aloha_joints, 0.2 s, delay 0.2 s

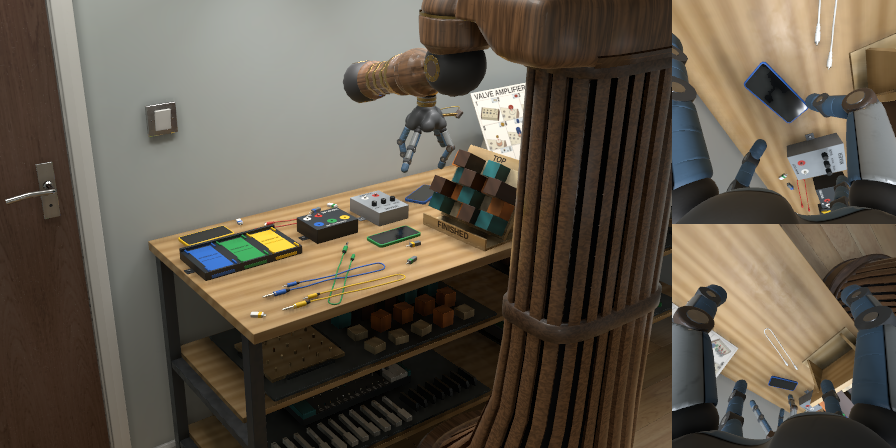R joints 100 83 -88 134 86 -96 -57, 411 -497 283, 0 0 -100, 0 100 0, 195, tips 0 -110 179, 109 0 179, 0 109 179, -109 0 179. L joints -4 74 -88 64 75 -85 95, 693 -203 122, -1 1 -100, -90 -44 1, 89, tips 0 54 179, 146 0 157, 0 -54 179, -146 0 157. Torso joints 405. Base. Camera -1158 1356 938, 77 -51 -39, -55 -83 -1
[-0.077, 1.288, -1.543, 1.111, 1.313, -1.477, 1.656, 0.46, 0.000, 0.054, 0.179, 0.146, 0.000, 0.157, 0.000, -0.054, 0.179, -0.146, 0.000, 0.157, 1.751, 1.442, -1.544, 2.341, 1.493, -1.680, -0.987, 1.00, 0.000, -0.110, 0.179, 0.109, 0.000, 0.179, 0.000, 0.109, 0.179, -0.109, 0.000, 0.179, 0.405, 0.000, 0.000, 0.000]

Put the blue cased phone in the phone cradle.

[-0.146, 1.236, -1.539, 0.979, 1.272, -1.407, 1.602, 0.45, 0.000, 0.054, 0.179, 0.146, 0.000, 0.157, 0.000, -0.054, 0.179, -0.146, 0.000, 0.157, 1.751, 1.442, -1.543, 2.341, 1.493, -1.680, -0.986, 1.00, 0.000, -0.110, 0.179, 0.109, 0.000, 0.179, 0.000, 0.109, 0.179, -0.109, 0.000, 0.179, 0.405, 0.000, 0.000, 0.000]
